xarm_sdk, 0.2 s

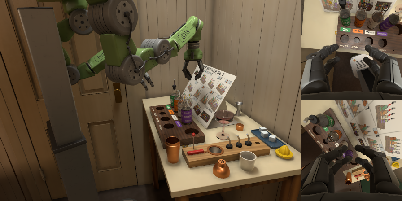R 547 -45 253, 0 0 -100, 65 -76 0, 16, tips 18 -17 146, 18 15 146, -18 17 146, -18 -16 146. L 360 125 216, 40 -13 -91, -31 -95 0, 64, tips 18 40 146, 18 -40 146, -18 -39 146, -18 40 146. Base. Camera -155 -800 529, 46 81 -36, 85 -52 -7
right.set_servo_cartesian([546.5, -44.7, 253.1, -179.9, -0.3, 40.9])
right.set_gripper_position(111)
right.move_thumb(18.4, -17.1, 146.1)
right.move_index(18.4, 15.4, 145.9)
right.move_middle(-18.4, 16.6, 145.6)
right.move_ring(-18.4, -16.5, 145.7)
left.set_servo_cartesian([359.7, 125.1, 216.0, 180.0, -24.9, -17.8])
left.set_gripper_position(431)
left.move_thumb(18.2, 39.7, 146.3)
left.move_index(18.4, -40.3, 146.3)
left.move_middle(-18.4, -39.4, 146.1)
left.move_ring(-18.4, 40.3, 146.1)
base.move(0.0, 0.0, 0.0)

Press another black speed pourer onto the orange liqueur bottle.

right.set_servo_cartesian([546.6, -106.1, 236.4, -180.3, 0.0, 28.9])
right.set_gripper_position(126)
right.move_thumb(18.4, -18.4, 147.0)
right.move_index(18.4, 17.8, 146.9)
right.move_middle(-18.4, 18.2, 146.6)
right.move_ring(-18.4, -18.1, 146.7)
left.set_servo_cartesian([359.4, 125.4, 215.8, 180.1, -24.9, -17.8])
left.set_gripper_position(433)
left.move_thumb(18.1, 39.9, 146.3)
left.move_index(18.4, -40.6, 146.3)
left.move_middle(-18.4, -39.7, 146.1)
left.move_ring(-18.4, 40.6, 146.1)
base.move(0.0, 0.1, 0.0)
